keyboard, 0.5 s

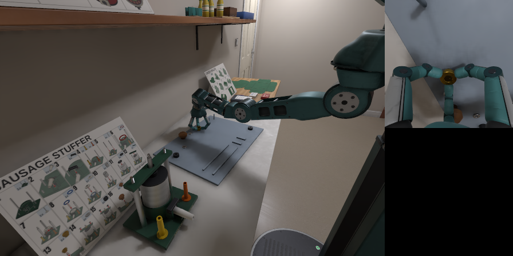R 15 545 995, 0 100 0, 12 0 -99, 27, tips 0 -23 136, 18 10 136, -19 11 136. Base. Camera 1414, -2 47 88, 100 5 0

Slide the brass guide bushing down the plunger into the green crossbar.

> a5 r40 s18 k4 e8 j9 x15 thumb 0 1 -1
